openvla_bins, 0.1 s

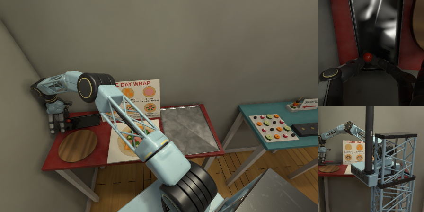R -653 86 1030, 0 69 73, 9 72 -68, 31, tips 0 -28 176, 30 123 159, 0 26 178, -30 125 157. Base. Camera 840, 0 -71 -71

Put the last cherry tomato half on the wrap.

128 131 129 128 128 128 51 128 128 128 128 128 128 128 128 128 128 128 128 128 128 128
